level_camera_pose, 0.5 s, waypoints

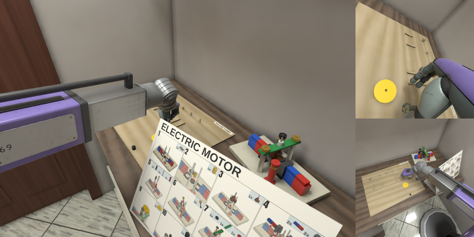R -62 495 684, 1 100 -1, 1 1 100, 42, tips 15 19 122, 24 76 123, 6 77 123, -8 32 78, -18 32 70. Base. Camera 584, -2 57 82, 100 3 0
R485624421501600499501501600042t500500500i500500500m500500500r500500500l500500500 B500500500

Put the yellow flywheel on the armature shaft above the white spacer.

R482632423500600500497500600042r500500499
